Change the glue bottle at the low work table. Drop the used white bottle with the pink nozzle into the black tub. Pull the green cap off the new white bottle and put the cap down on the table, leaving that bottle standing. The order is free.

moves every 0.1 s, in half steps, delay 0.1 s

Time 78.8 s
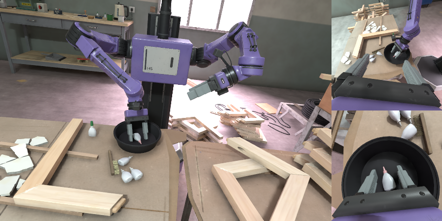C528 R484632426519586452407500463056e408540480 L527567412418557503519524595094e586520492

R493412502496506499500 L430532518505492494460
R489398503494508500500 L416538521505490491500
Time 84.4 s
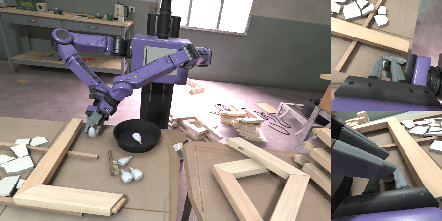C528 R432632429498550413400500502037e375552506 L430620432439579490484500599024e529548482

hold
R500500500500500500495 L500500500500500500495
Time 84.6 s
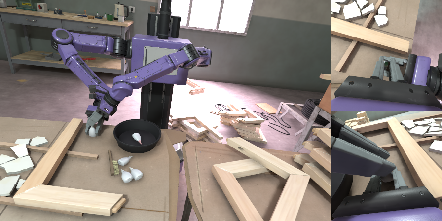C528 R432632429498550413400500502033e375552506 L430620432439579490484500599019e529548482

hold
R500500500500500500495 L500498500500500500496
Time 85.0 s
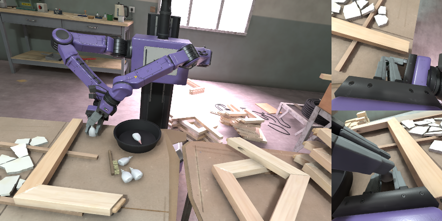C528 R432632429498550413400500502033e375552506 L430620432439579490484500599011e529548482

hold
L500496500500500500497
L500488500
L500474500
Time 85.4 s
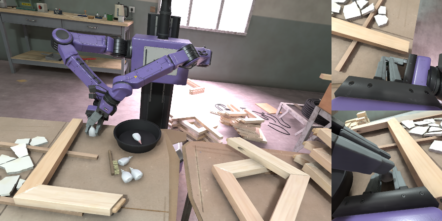C528 R432632429498550413400500502033e375552506 L430620432440579490484500599010e529548482

R500502500 L500460500
L503458500
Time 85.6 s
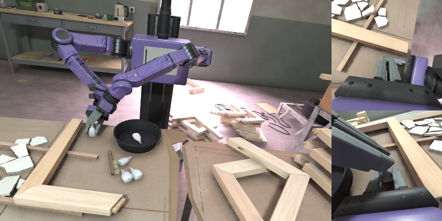C528 R432632429498550413400500502033e375552506 L430616432439579490483500599010e529546482

L501470501
hold
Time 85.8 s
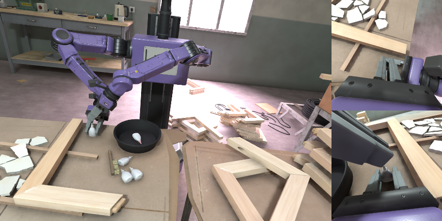C528 R432632429498550413400500502033e375552506 L430613432439579490483500599010e530545482

hold
hold
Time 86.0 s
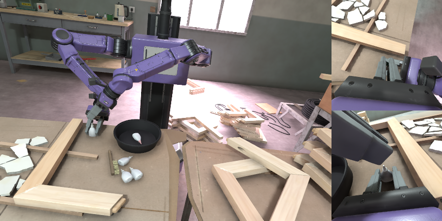C528 R432632429498550413400500502033e375552506 L430613432439579490484500599010e530543482

R500500500500500500523 L522500488500496500500
L547500475500492500500
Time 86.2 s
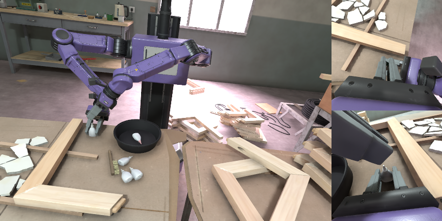C528 R432632429498550413400500502034e375552506 L430613432439579490484500599010e530543482

L582498458500486500500
L604498448500484500500e574474481
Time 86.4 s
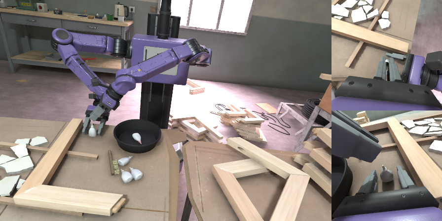C528 R432632429498550413400500502056e375552506 L435613430440579488480500598010e532542482

L617496439500482500500
R500498503 L620498439500482500500
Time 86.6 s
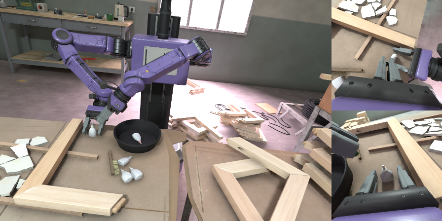C528 R432632429498550413400500502056e375552506 L447612423441579484474500597010e543538479

R501488517 L622498438501482499500
R500476533501500501500 L622498438501482499500
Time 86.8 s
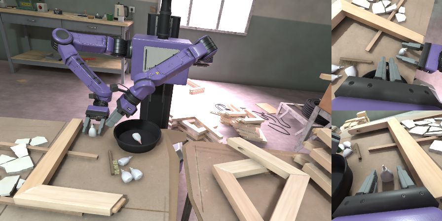C528 R432632430498550413400500502056e374552507 L458612418442579480468500595010e550536479

R500468551506500500500 L622498438501482499500
R501464558513500501500 L623498439500480500500e575498498
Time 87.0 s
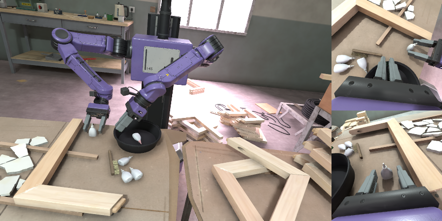C528 R432629434498551414400500502056e372552512 L469612412443579477463500593010e556535478

R503474554523500499500 L623498439500480500500
R504484544533500500500 L622502438500480500500
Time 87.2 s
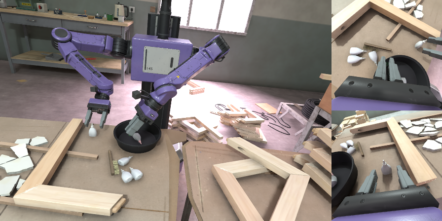C528 R432626439498556417400500502056e369553519 L480612406444579473457500590010e563535478

R502494537538500500500 L613518441500482500500
R502494534541500499500 L601540448500484500500
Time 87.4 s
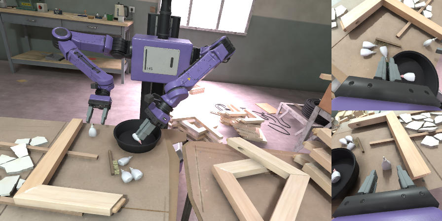C528 R432625443498565424400500502056e368552522 L491612401446579470452500588010e568536478

R502496534540500498500 L570568464
R503494532538500500500 L539586481500494500500
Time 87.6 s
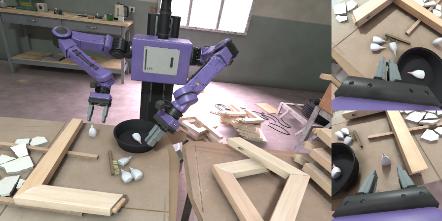C528 R432625446498574433400500502056e368551524 L499618397447579468449500586010e571540477

R500496527531500499500 L514586494
R501496520523500499500 L501570499e497546489
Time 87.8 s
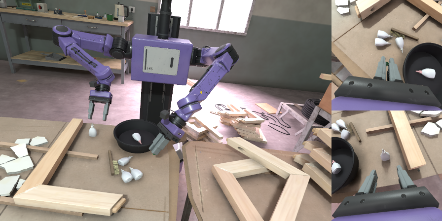C528 R432625448498579439400500502056e368550524 L500624396447579468448500585010e571543477

R499498513514500499500 L500550500e497536492
L499534501e498528493
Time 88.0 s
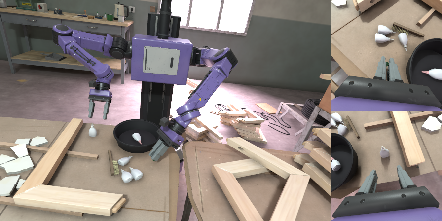C528 R432624450499583445400500502056e368549524 L500631396447579468448500585010e571549475

L501520501
L500508500
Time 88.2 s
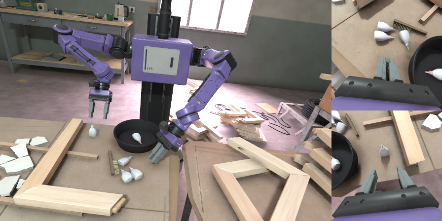C528 R432624450499584446400500502056e368548524 L500633396447579468448500585010e571550475

hold
hold
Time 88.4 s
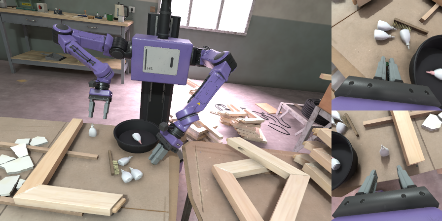C528 R432624450499584446400500502056e368548524 L500634396447579468448500585010e571551475

L500500500500500500535
hold
hold
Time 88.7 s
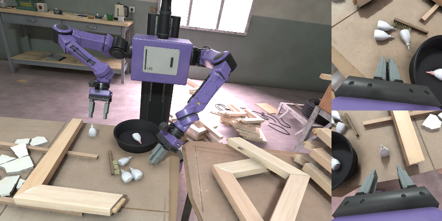C528 R432624450499584446400500502056e368548524 L500634396447579468448500585037e571551475

hold
L501496501
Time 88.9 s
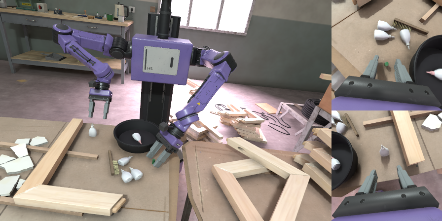C528 R432624450499584446400500502056e368548524 L500634396447579468448500585045e571551475

L503478503
L509454505
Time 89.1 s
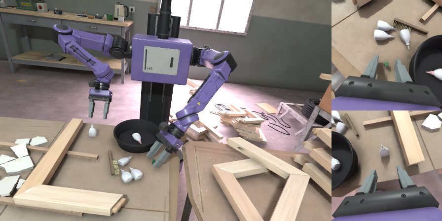C528 R432624450499584446400500502056e368548524 L500633396447579468448500585045e571550475

L517426510
L526408516
